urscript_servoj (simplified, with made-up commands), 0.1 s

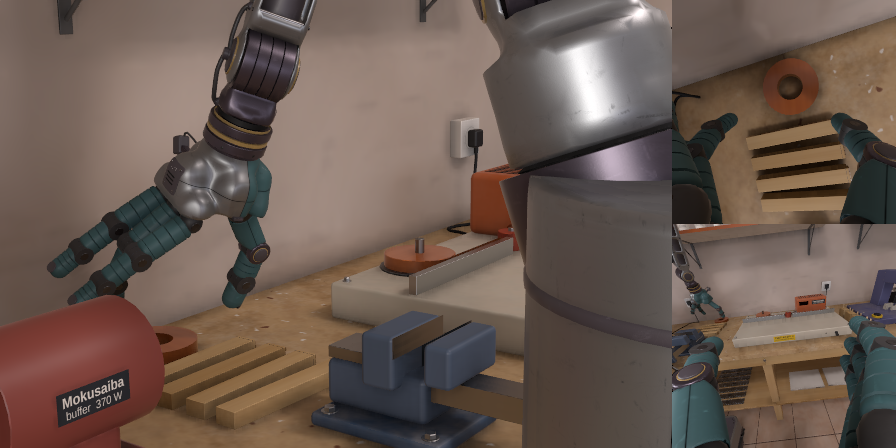R joints 35 64 19 78 44 75 -41, 748 -95 1130, 5 100 -7, 99 -6 -10, 202, tips 0 -119 232, 37 116 235, 0 116 235, -37 116 235. L joints 32 33 -50 130 -18 -16 117, 141 787 958, -6 43 -90, 96 -23 -18, 160, tips 0 96 232, 37 -164 206, 0 -92 235, -37 -164 206. Torso joints 238. Camera -805 -199 1334, 78 59 -21, 60 -80 -2
right: servoj([0.6179, 1.1178, 0.3390, 1.3529, 0.7749, 1.3095, -0.7123])
right: rq_move(0)
right: set_thumb([0.000, -0.119, 0.232])
right: set_index([0.037, 0.116, 0.235])
right: set_middle([0.000, 0.116, 0.235])
right: set_ring([-0.037, 0.116, 0.235])
left: servoj([0.5630, 0.5716, -0.8645, 2.2643, -0.3154, -0.2864, 2.0415])
left: rq_move(53)
left: set_thumb([0.000, 0.096, 0.232])
left: set_index([0.037, -0.164, 0.206])
left: set_middle([0.000, -0.092, 0.235])
left: set_ring([-0.037, -0.164, 0.206])
set_torso([0.238])

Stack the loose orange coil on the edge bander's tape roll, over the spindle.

right: servoj([0.6179, 1.1199, 0.3390, 1.3506, 0.7742, 1.3121, -0.7120])
left: servoj([0.6269, 0.6506, -0.8325, 2.2560, -0.2519, -0.4774, 2.0930])
left: rq_move(52)
left: set_middle([0.000, -0.093, 0.235])
